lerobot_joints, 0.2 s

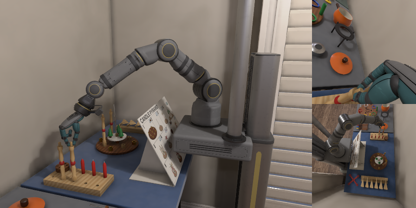R joints -35 43 1 80 15 21 -22, 520 362 186, 0 0 -100, 71 70 0, 0, tips 13 30 105, 13 48 106, 6 37 57. Torso joints 589. Base. Camera -5 1032 537, 27 -93 -25, -96 -28 0
{"j1.pos": -34.8, "j2.pos": 43.3, "j3.pos": 0.6, "j4.pos": 80.2, "j5.pos": 15.4, "j6.pos": 20.6, "j7.pos": -22.4, "grip.pos": 0, "thumb_x.pos": 12.6, "thumb_y.pos": 29.6, "thumb_z.pos": 104.9, "index_x.pos": 13.2, "index_y.pos": 48.1, "index_z.pos": 106.2, "middle_x.pos": 5.7, "middle_y.pos": 36.8, "middle_z.pos": 56.7, "t1.pos": 588.8, "forward.pos": 0.0, "left.pos": 0.0, "turn_left.pos": 0.0}

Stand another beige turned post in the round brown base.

{"j1.pos": -34.3, "j2.pos": 38.4, "j3.pos": 0.4, "j4.pos": 80.9, "j5.pos": 15.3, "j6.pos": 24.9, "j7.pos": -21.9, "grip.pos": 0, "thumb_x.pos": 13.5, "thumb_y.pos": 35.6, "thumb_z.pos": 103.4, "index_x.pos": 14.6, "index_y.pos": 42.7, "index_z.pos": 104.1, "middle_x.pos": 5.7, "middle_y.pos": 36.8, "middle_z.pos": 56.6, "t1.pos": 588.9, "forward.pos": 0.1, "left.pos": -0.1, "turn_left.pos": 0.0}
